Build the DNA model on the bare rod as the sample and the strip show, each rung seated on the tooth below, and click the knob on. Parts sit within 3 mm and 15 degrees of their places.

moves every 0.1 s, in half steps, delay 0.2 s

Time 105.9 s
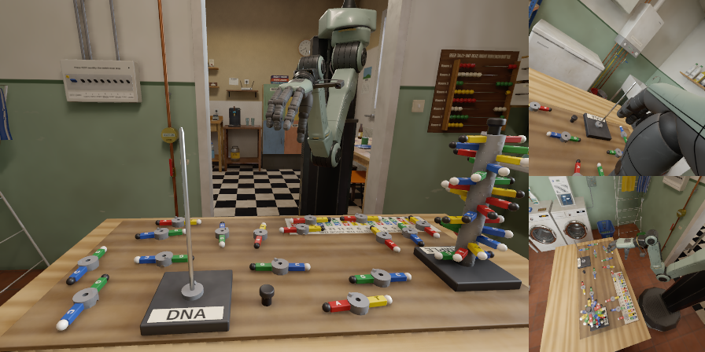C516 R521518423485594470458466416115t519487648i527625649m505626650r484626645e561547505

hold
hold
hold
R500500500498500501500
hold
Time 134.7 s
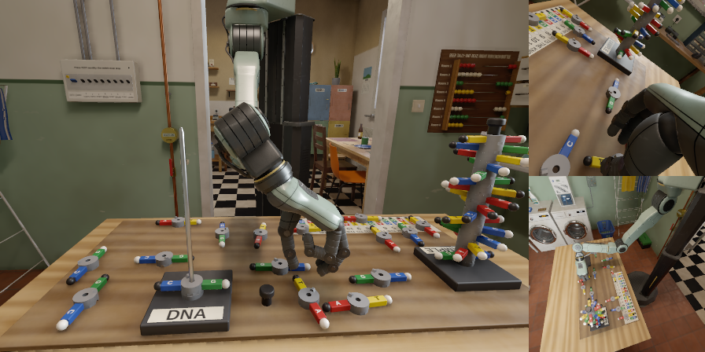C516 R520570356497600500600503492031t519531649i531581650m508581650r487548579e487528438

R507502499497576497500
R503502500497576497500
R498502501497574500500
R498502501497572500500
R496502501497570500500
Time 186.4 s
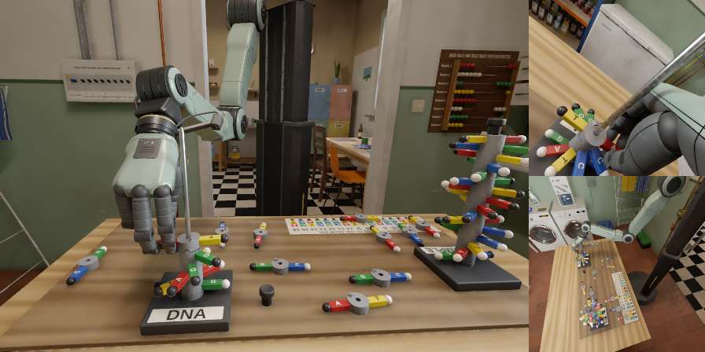C516 R461553346500600502506502400012t519540649i531571650m508572650r486550570e473516456

R500496500t500498500i500503500m500503500
R498484501t500494500i500506500m500506500r500499502
R498470501500502500500t501492500i500508500m500508500r500498506
R488460520500514500500i500506500m500506500r500497508
R478456545499526498500m500503500r500498508
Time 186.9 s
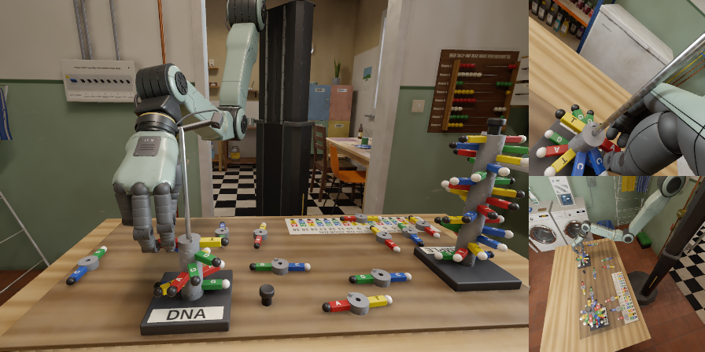C516 R461551346500600502506502400018t518538649i531575650m508575650r486551568e473516456

R491470576500536497500r500499506
R516490596500542497500
R554506596500540497500
R587514581500534497500
R606518567500528497500
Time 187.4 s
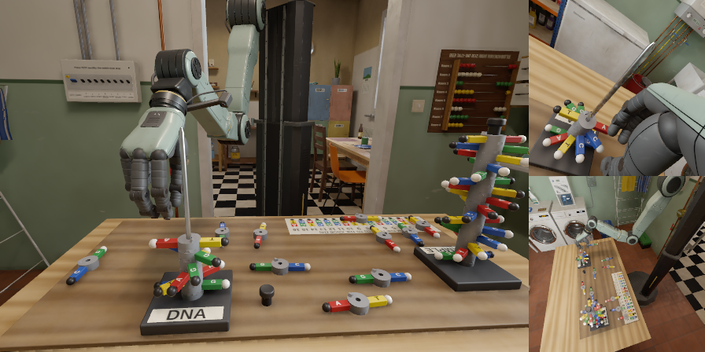C516 R459543361502600500479501402030t519532649i531581650m508581650r486548579e476522468

R614520555502524499500
R614522545502522499500
R615524537500520497500
R616526533500520497500
R615526528500520497500
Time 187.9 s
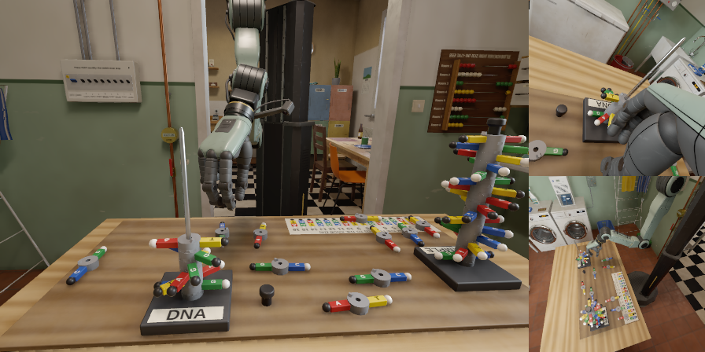C516 R487547379503600498454500411030t519531649i531581650m508581650r486548579e486527486

R616528526500518497500
R619528523500518497500
R622528520500520497500
R622528520500520497500
R622528520500520497500
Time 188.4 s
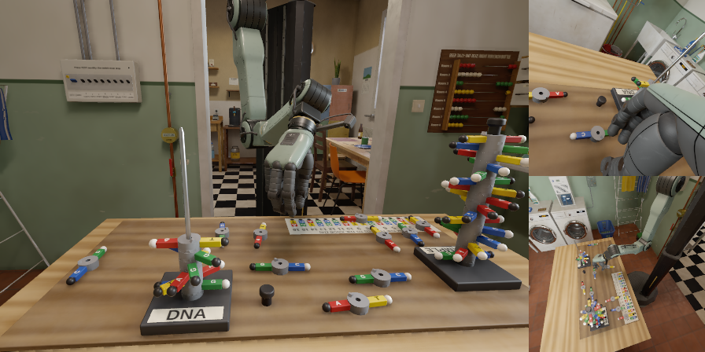C516 R516554386504600496439500421030t519531649i531581650m508581650r486548579e494527487

R620530522500520497500
R617530524500520497500
R618528529500522497500
R616524536500526497500
R610522541500526497500
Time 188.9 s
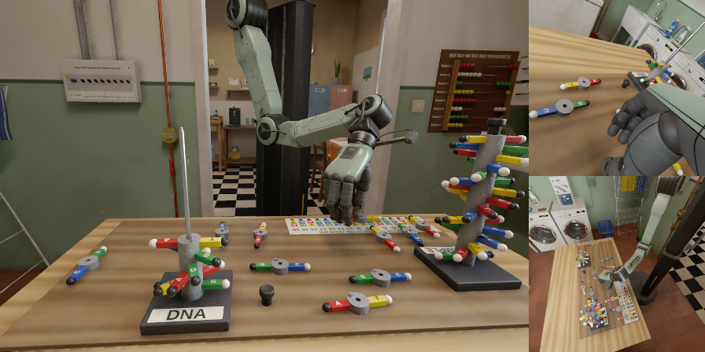C516 R553563393504600494423500436030t519531649i531581650m508581650r486548579e511522478

R602518550499528498500
R593514558499530498500
R581512560500532497500
R569512557500532497500
R557514552499530498500
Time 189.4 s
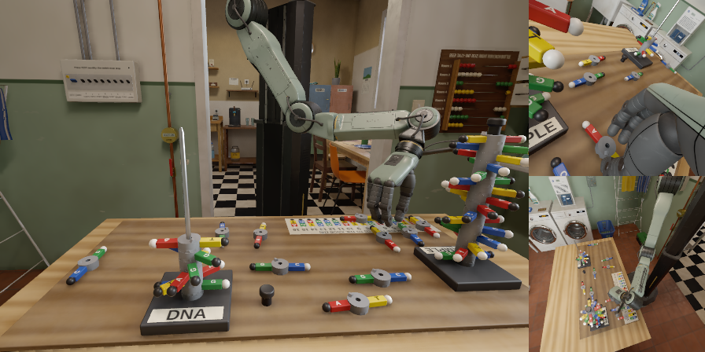C516 R583569406503600491409499459030t519531649i531581650m508581650r486548579e535510473

R537514537500526497500
R518514521502520499500
R506510508502512499500
R501502502
hold
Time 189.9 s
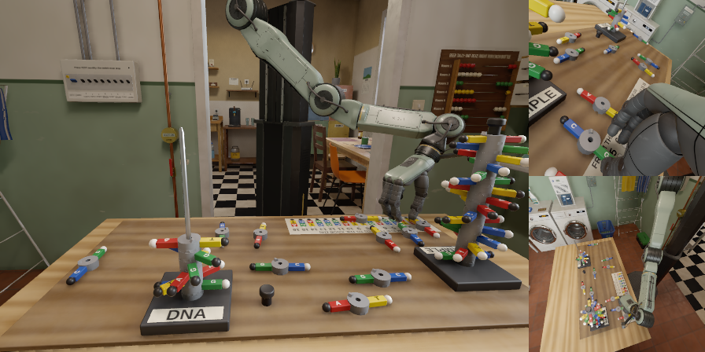C516 R596573418501599489401499485030t519531649i531581650m508581650r486548579e551496471

hold
R500516500t500502500m500498500
R500532500t500506500i500496500m500495500
R500528500i500493500m500492500
R501518502t500505500i500490500m500495500
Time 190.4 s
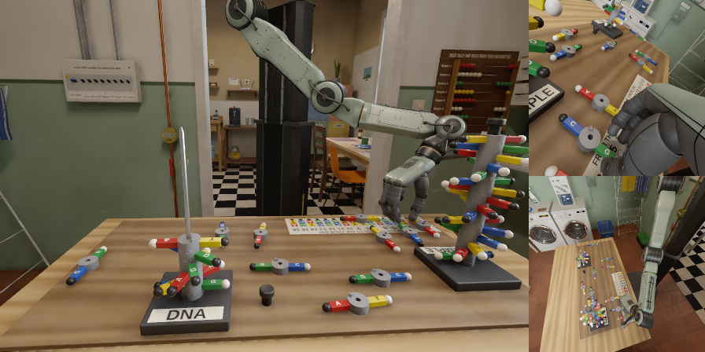C516 R597574418501599490401500487030t519531649i531581650m508581650r486548579e552495470

R501508502t500504500i500496500m500495500
Rt500504500i500496500m500496500
Rt500507498i499497499m500497499
Rt503526491i498486496m499488495r500501498
Rt505539481i496479492m499482490r500500496
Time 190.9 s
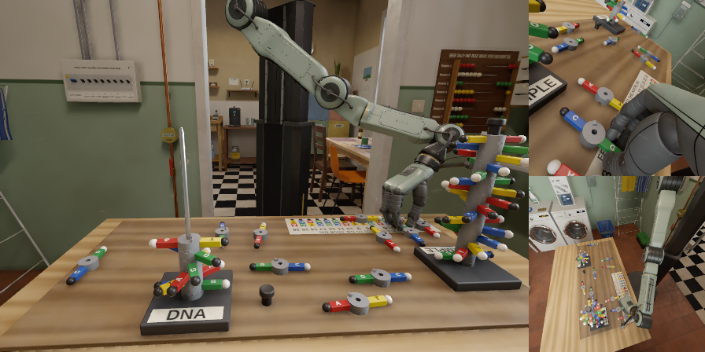C516 R597579418501599490401500487014t520539649i531573650m508572650r486548579e555492469

Rt505536483i497481492m499483491
R498496501t504531487i497483494m499485493r500500497
R498484501t504527489i498484494m499486494r500500497
R497472497500498500500t503523491i497487495m500489495r500500497
R488472489500488500500t503518494i498490497m500492497r500501497
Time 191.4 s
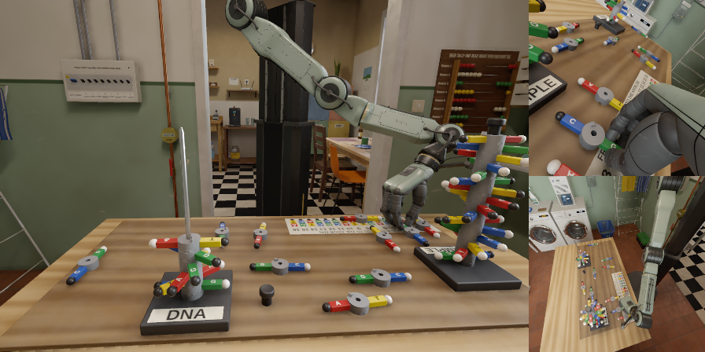C516 R597579419501599490401500487007t519544648i531570650m508570649r486548575e554493469

R473478483500480500500t502513496i498492497m500494497r500501497
R465480480500478500500t502508497i499494498m499496498r500501497
R450484469500478500500t501506498i499495498m500497498r500501497
R430490457498480501500i499496499
R418492452498480501500t502512497i499494498m500495498r500502498
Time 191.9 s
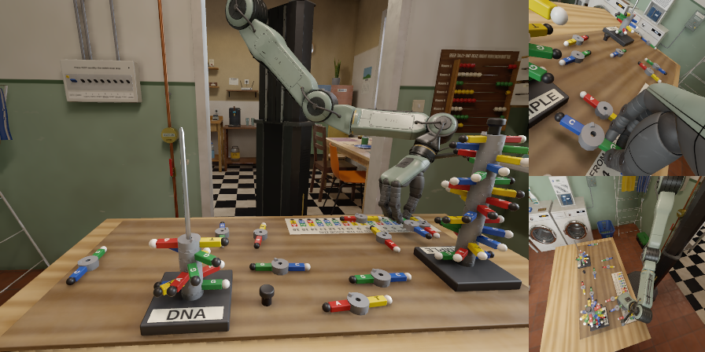C516 R593573416503599490403500476009t519542648i531570650m508570649r486549571e544503473

R409482451500480500500t503519494i499490497m499491497r500501499
R403472453500482500500t503521493i498489496m499490496
R406458459497482500500t503519493i498489496
R411444465497480500500t502516495i498491497m500492497
R413432468498476501500t502514495m500493497
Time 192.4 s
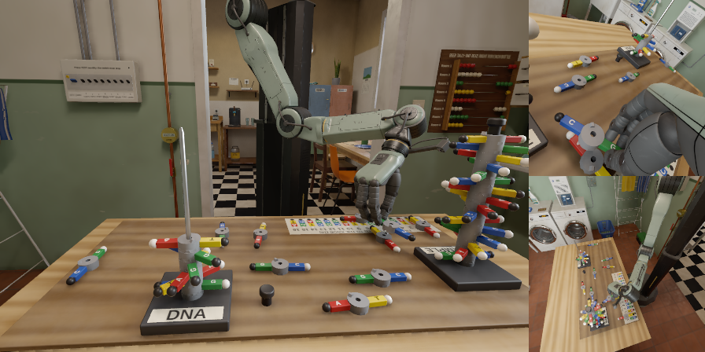C516 R569567403505600492410501456008t519542648i531570650m508570649r486551568e523517476

R415422470500474503500t502513496i499492497
R418418467498470501500t502512497i499493498m499494498
R422416461498466501500t502512497
R425420451498462501500t502511497i499494498m499495498
R428426443498458501500t501510497i499494498m500496498
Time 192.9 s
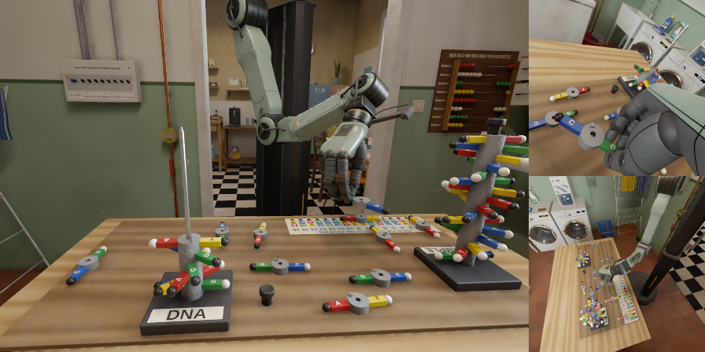C516 R545547393508599493424501435009t519542648i531570650m508570649r486551568e508523479

R432432434498454501500t501507498i499496499m500497499r500501499
R435436429498450501500t501505499m500498499
R437440425498448501500i499497499r500500501
R438440424498448501500t501504499i500497499m500499499
R437440422498450501500t501503499i500498499r500499503
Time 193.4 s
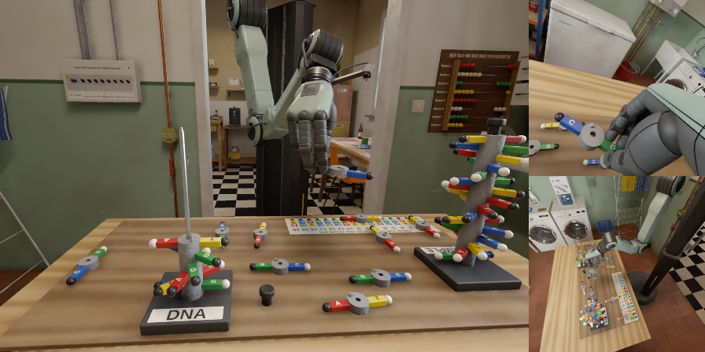C516 R526527377510599496457501409010t519541649i531570650m508570650r486552567e500522471

R436440423499452498500m500499500r500499503
R430444429499452498500t501504499r500499503
R422448432499452498500t501508498i499496499m500497499
R411454441500452500500t501511497i499494498m500495498r500500499
R401460450500454500500t501510497r500501497
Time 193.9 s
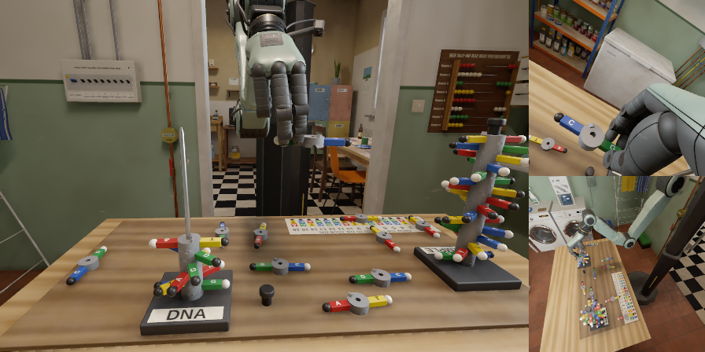C516 R508511356510599501505500400011t520540649i531571650m508571650r486551571e489512448

R394468461499456498500
R389478471499458498500t501508498i499495499r500501498
R394486479499464498500
R406492488500470500500r500500499
R428500492498478501500t501507498i499496498m499497499
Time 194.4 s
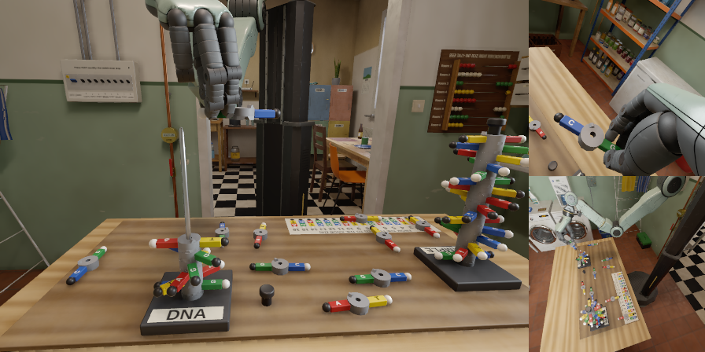C516 R483501343509599505544500410009t519541648i531570650m508570650r486551569e469496431

R454506495498486501500t501505499i500497499m500498499
R479506497500492500500t501504499i500498499m500499499r500499502
R494502500r500499503
hold
Rt501506498i499497499m500497499
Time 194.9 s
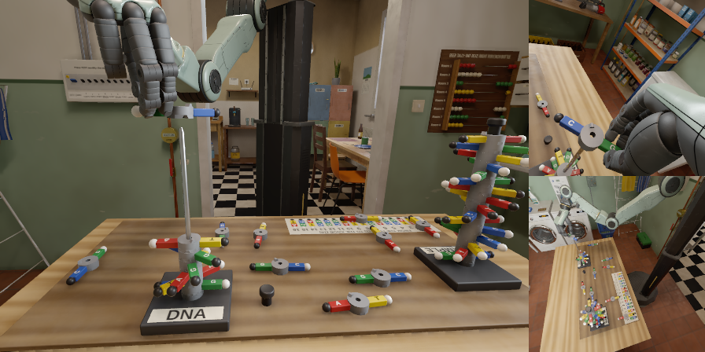C516 R462501340509599507564500423010t520540649i531570650m508570650r486551568e458488427

Rt501508498i499495499m499496499
R502506499t501509498r500501498
R502514499t501511497i499494498m499495498
R502522499t501509498i499495498m500496499r500501498
R502524499t501506498i499496498m500497499
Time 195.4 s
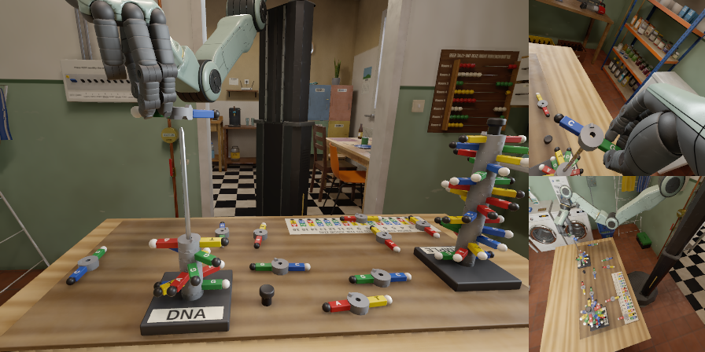C516 R462501340508599507564500423010t520541649i531570650m508570650r486551570e458488427

R501526502t501505499i500497499m500498499
R498528501t501503499i500498499m500499499r500499501
R498542501t501504499r500499502
R500560500t501505499r500499503
R500578500t501508498i499496499m500497499r500500501
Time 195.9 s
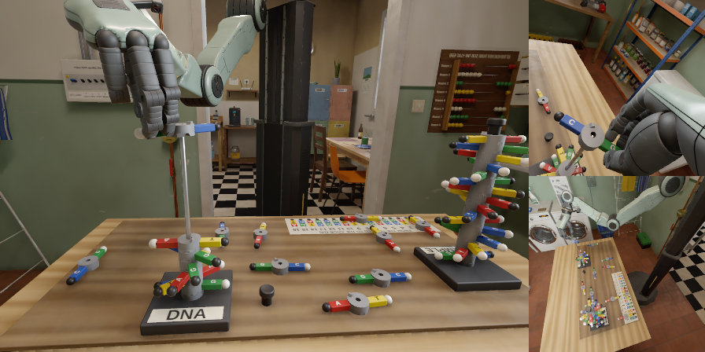C516 R463508340508599507564500423010t519541649i531570650m508570650r486552568e459491429

R500590500498498501500t501511497i499494498m500495498r500500499
R500596500r500501498
R500594500t501509498i499495499r500501498
R501586502500500500500m500496499r500501498
R500570500t501508498i499496499
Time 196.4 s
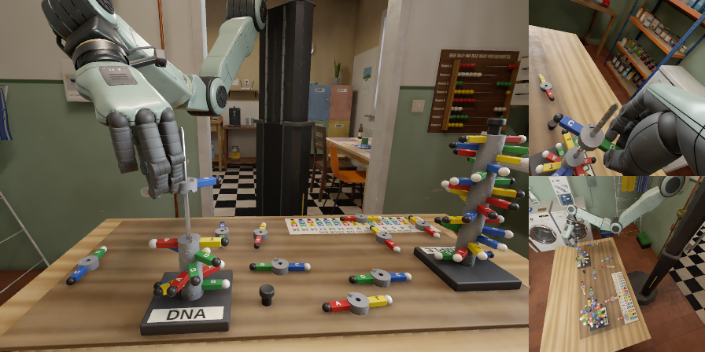C516 R463530340508599507564500424009t520541649i531570650m508570649r486551569e461497434

R500550500t501506498m500498499
R500532500t501504499i499497499r500499501
R500516500t501503499i499498499m499499499r500499502
Rr500499504
Ri500499500r500499504
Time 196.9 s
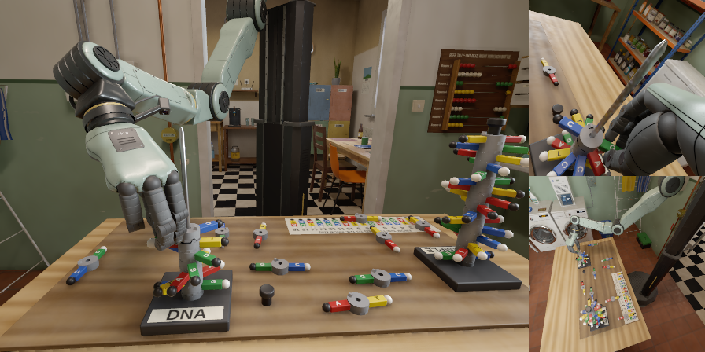C516 R463548340508599507565500424010t520541649i531570650m509570650r486552568e462500437

Rt501505499i500498500m500498500
Rt501507498i500497499m500497499
Rt500503499i500498499m500498499r500500499
Rt500499500i500500499m500500499
R500498500i500501500m500501500
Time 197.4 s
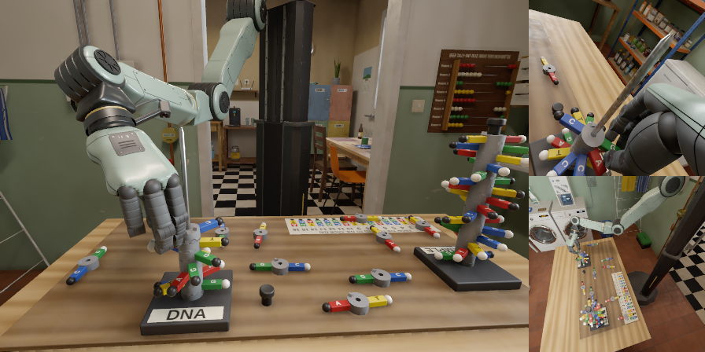C516 R463549340508599507564500424011t520541649i531570650m508571650r486550572e462500437

Rt500499500m500502500
R500498500t500499500i499502500
Rt500498500i499502500m500502500
R500488500t500494500i500506500m500506500r500500501
R500472500t500493500i500508500m500508500r500499504
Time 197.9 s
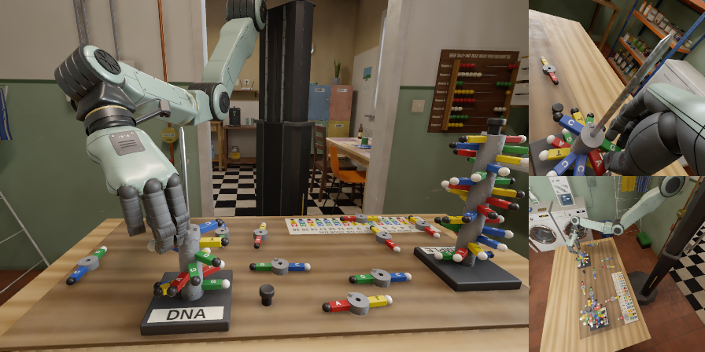C516 R463548340508599507564500424013t519539649i531571650m508572650r486550571e462500437

R499448496r500499506
R499424490500504500500i500504500r500499506
R503404482498508501500r500499504
R507390474498512501500
R520384470498516501500r500500501
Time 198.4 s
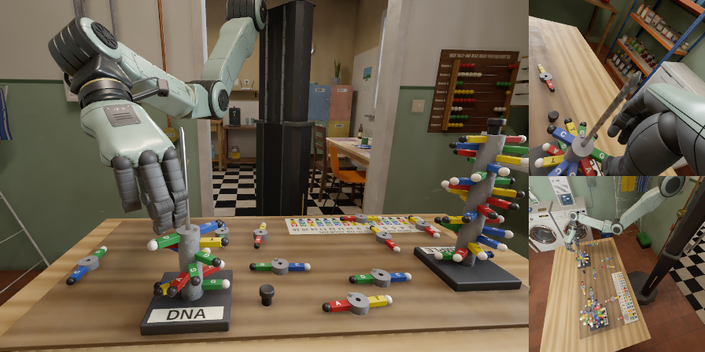C516 R463537339508599506563500423029t519532649i530580650m508580650r487549577e461498435

R538388473497518503500r500500501
R567422486497522503500
R595464501496526501500
R605518513497524503500
R600558520497520503500
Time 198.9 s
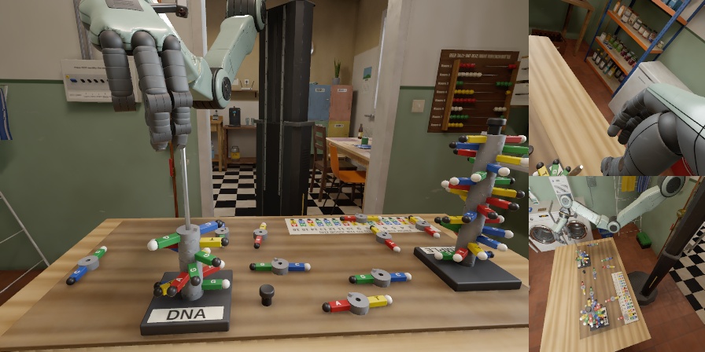C516 R471508332507600502550499413030t519531649i530580650m508581650r487548579e466492428

R592584522497518503500
R582592520497514503500
R576596519498512501500
R575598518498510501500
R575600515497510503500
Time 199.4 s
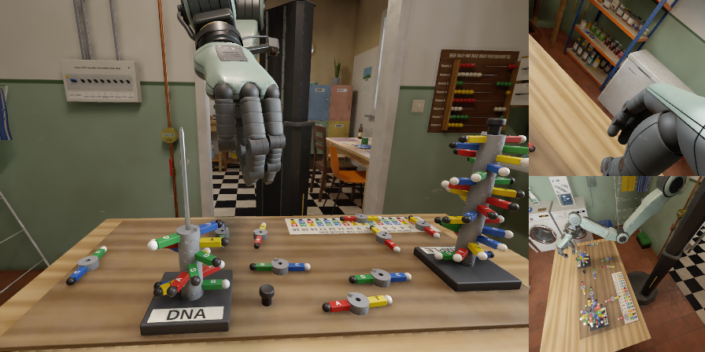C516 R496521336505600498533497406030t519531649i530581650m508581650r487548580e483507441

R571600513497510503500
R568602513498510501500
R567602511497508500500
R562596511496508501500
R550584507497506503500
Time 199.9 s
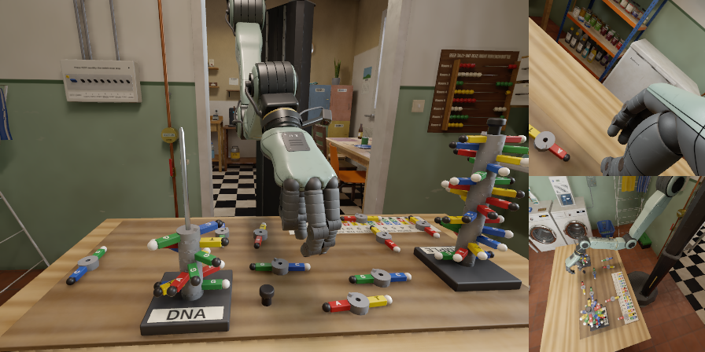C516 R518552341502600497522497403030t519531649i530581650m508581650r487548580e492515454

R535566504498504501500
R521544503
R510524502499502498500
hold
hold
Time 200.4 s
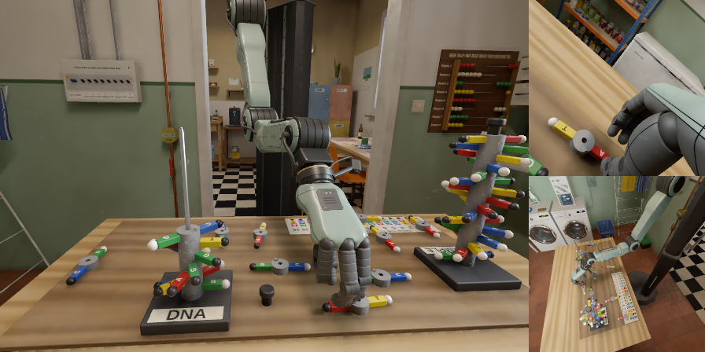C516 R530572343500600495517495402030t519531649i530581650m508581650r487548580e497516457

hold
hold
R497516500t500503500i500498500m500498500
R497532500t500506500i500494500m500495500
R500528500i500491500m500491500
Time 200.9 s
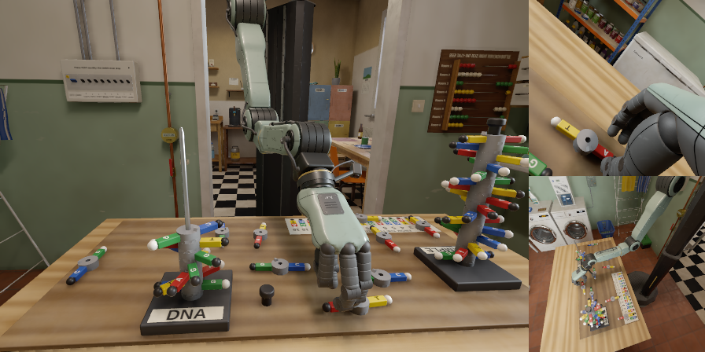C516 R531573343501600495517495402030t519531649i530581650m508581650r487548580e497517458

R500516500t500505500i500495500m500495500
R500508500t500504500i500495500m500495500
Rt500504500
Rt501505498i500497499m500498499
R500502500t502517494i499491497m500492496r500501497
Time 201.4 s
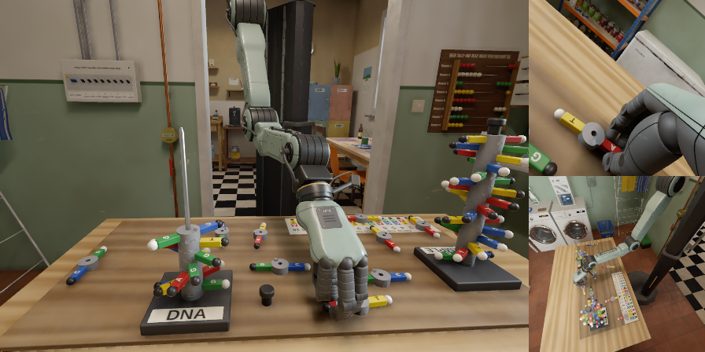C516 R531579343501600495517495402014t519538649i531572650m508572650r487548580e497516457

Rt503527490i498487495m499487494r500500496
Rt503529488i497485494m499486493
Rt504531487i497484494m499485493r500500497
R500490500t504529488m499486494r500500497e500490500
R500474500t503527489i498485494m499487494r500500497e500472500
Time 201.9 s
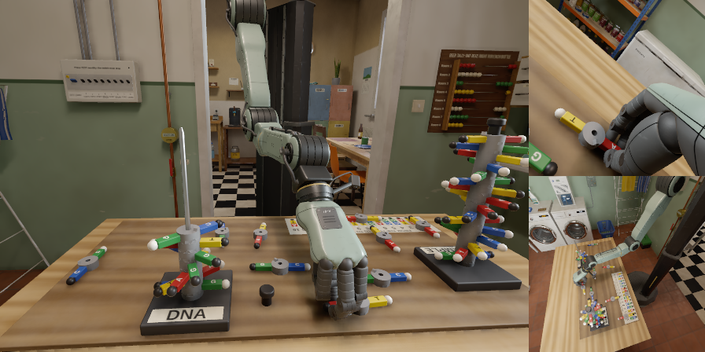C516 R531579343501600495517495402008t520543648i530570649m508570649r487548576e497516457

R500458500t503525490i498487495m499488495r500501497e500460500
R498454501t502521492i498489496m500490496r500501497e500458500
R498458501t502518494i498491497m500492497r500501497e500458500
R500470500t502515495i498492497r500501497e502464499
Rt501513496i499493498m500493497r500501497
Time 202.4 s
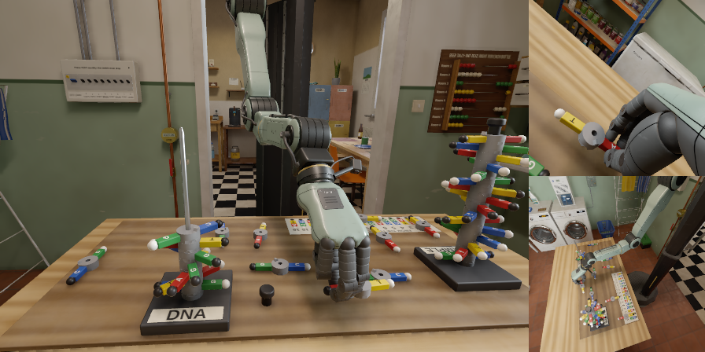C516 R530570343501600495517495402008t519542648i531569649m508570649r487550571e497509458

R500498500t501512497m500494498r500501498
Rt501511497i499494498r500501499
Rm499495498
Rt501510497i499495498m499496498
R500496500t501508497i499496498
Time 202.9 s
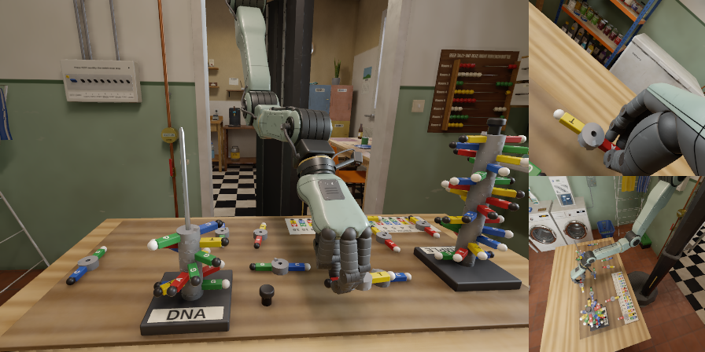C516 R531568343501600495517495402009t519541648i530569650m508570650r486551568e497505457

R500482500t501508498i500496499
R498462501500502500500t501509497m500496498
R487436506500512500500t501515495i499493497m500494497
R469414510500522500500t501517495i498491497m500493497
R449402517501530502500m500492497
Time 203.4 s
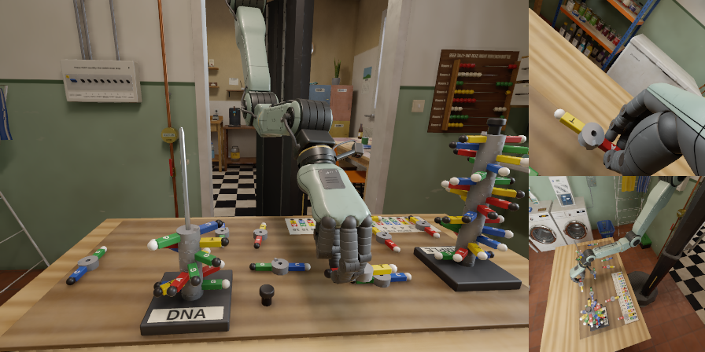C516 R530563343501600495516495401010t520541648i531570650m508570649r486551568e497505458

R431400524503538500500t502518494i498491497m500491496
R424400525502544499500
R421400524501546502500t501515495i499492497m499493497
R420402526503546503500t501513496i499493498
R418404524501546502500t501512497m499494498
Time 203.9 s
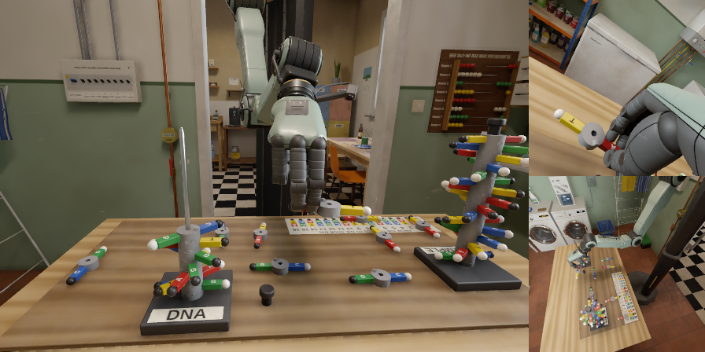C516 R513534349500600494481494402008t520542648i530570650m509570649r486551568e495507462

R414406522501548502500t501511497i499494498
R410412521503548500500m500495498
R402420514503550500500t501509497i500495498m500496498
R397434508503550503500t500507498i500497499m500497499
R399452501503548503500t500506498
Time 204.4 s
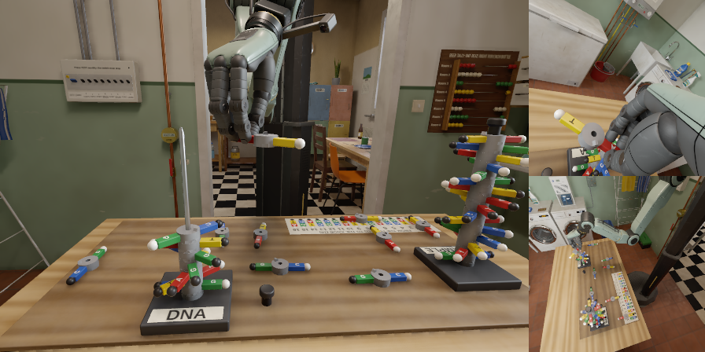C516 R492511355498600495444494417009t519541648i530569650m508570649r486551568e494504455

R408472496501542502500t500507498
R432490494501532502500
R459502495501522502500m500496498
R482504497501512502500t501508498i499496499
R494502500
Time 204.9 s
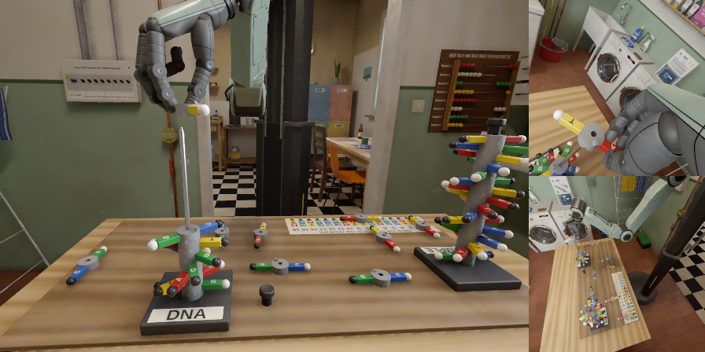C516 R466500355496600497415495448010t519541648i531570650m508570650r486551568e488497444

Rt501509498
hold
R500502500t500508498
R499510498t500507498m499497499
R499518498t500505498i500497499
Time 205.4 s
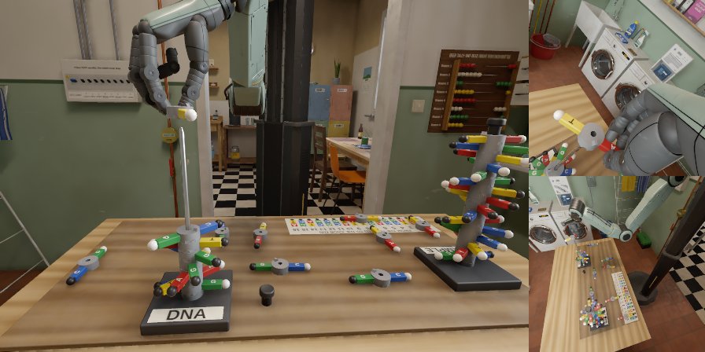C516 R465501355495600498413495451010t520541649i531570650m508570649r486551568e488497443

R500524500t500504499i500498499m500498499r500500501
R500526500
R501530502500504500500t500507498i499497499m500497499
R501536502498510501500t501511497i499495498m500496498
R507552502497522500500
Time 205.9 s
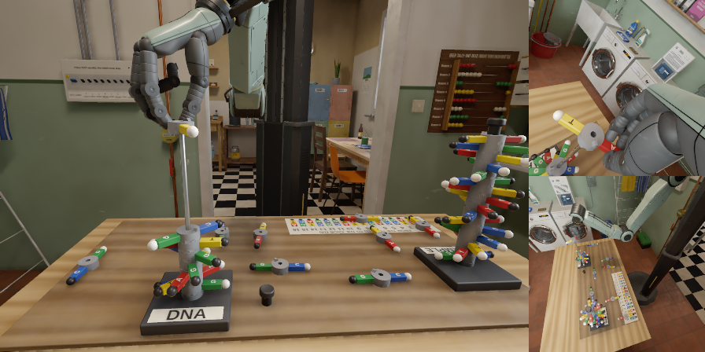C516 R465507355495600498413495451010t519540649i531570650m508570649r486551568e488498446

R512566505499536498500t501511497m499494498r500500499
R515572506500546500500t501512497i499495499m499494498
R517572504501552502500t501513496i499494498
R518572503500554500500
R517570499500552500500t501511497i499495498
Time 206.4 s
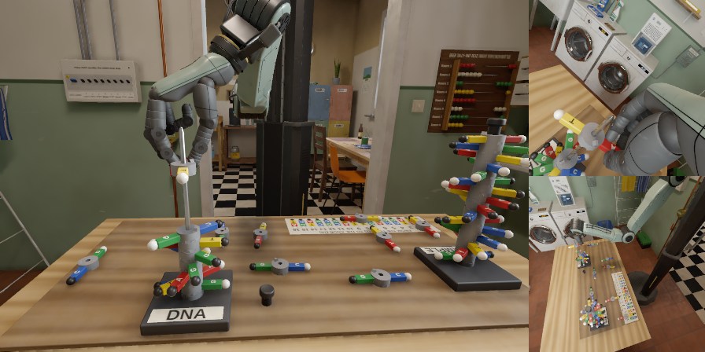C516 R468524356495600499402495481009t519541648i531569650m508570650r486551568e490499447

R514566498500546500500t501509498m500495498
R512558498500536500500t501508498i499496499m500496498
R506544500499520498500t501508498
R503528500499508498500t501507498i500497499m500497499
R501514502t500506498
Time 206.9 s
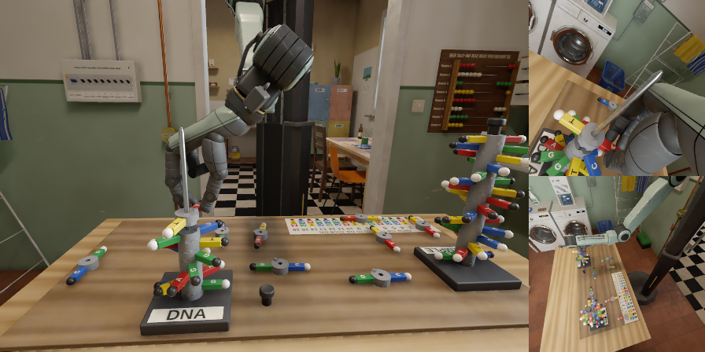C516 R472542356494600501403494523010t519541649i531570650m508570649r486551568e494492438

Rt500505498i500498499r500500501
Rt500504499r500500502
Rt501507498i499497499
hold
Rt500502500i500499500m500499500r500500499
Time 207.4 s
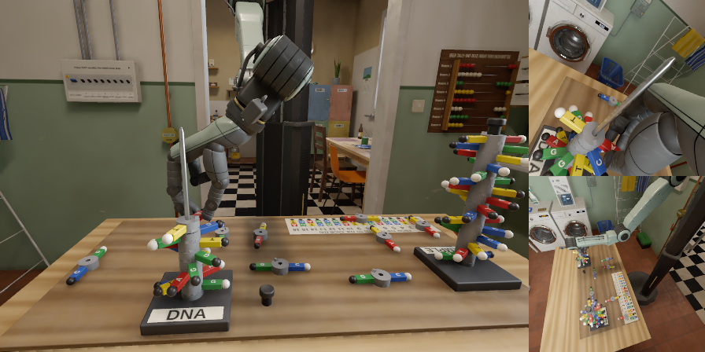C516 R472545356495600501403495525010t519540648i531570649m508570650r486551569e494491437

R498498501t500499500i500501500m500501500
hold
R500498500t500499500i500501500m500501500
Rt500499500i500501500m500501500
R500496500t500497500i500503500m500503500
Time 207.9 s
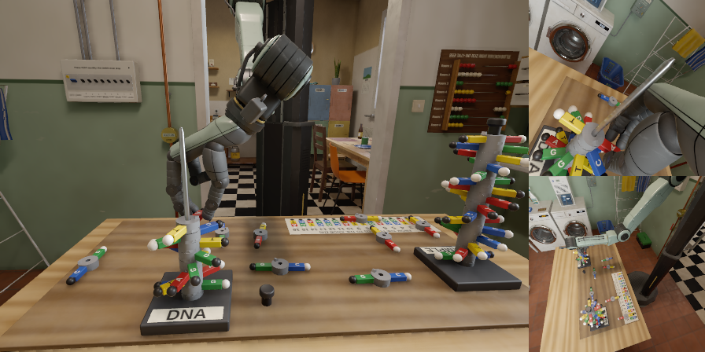C516 R472544356495600501403495525012t519539649i531571650m508571650r486551568e494491437

R500484500t500493500i500507500m500508500r500499503
R501470502500494500500i500508500m500509500r500499506
R506468513500478500500i500507500m500506500r500497508
R509472526500464500500r500498507
R517478538500458500500r500499505
